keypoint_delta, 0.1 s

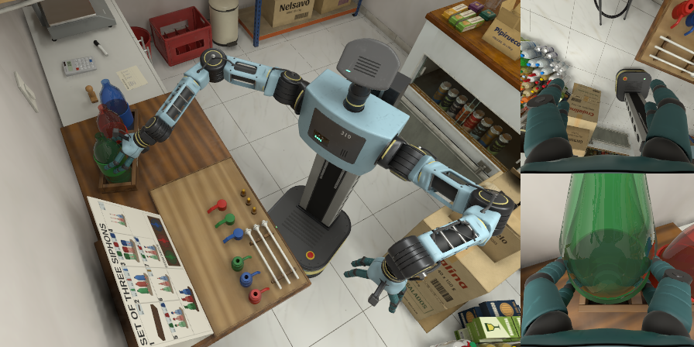R -453 1021 703, -80 59 -12, -16 0 99, 91, tips 19 -51 131, 19 56 131, -19 53 131, -19 -49 131. L 348 875 233, 0 100 0, -77 0 64, 112, tips 19 66 131, 19 -66 131, -19 -66 131, -19 66 131. Base. Camera 1165, 5 84 54, 100 -7 0

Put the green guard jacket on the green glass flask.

R501531500498500515502500485t500534497i500445491m500447491r500551489 L500500500500500500500500500 B500500500
